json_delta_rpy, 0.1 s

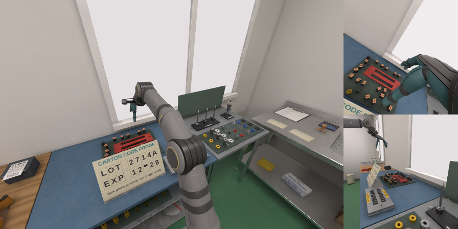R 636 45 386, 7 23 -97, 100 -5 6, 81, tips 13 -10 103, 18 89 104, 3 90 105. Base. Head -26 31. Camera 21 118 743, 77 -38 -52, -45 -90 0

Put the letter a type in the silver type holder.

{"arm": {"position": {"x": 7.6, "y": 1.3, "z": -19.4}, "rotation": {"roll": -2.4, "pitch": 0.6, "yaw": 1.0}}}
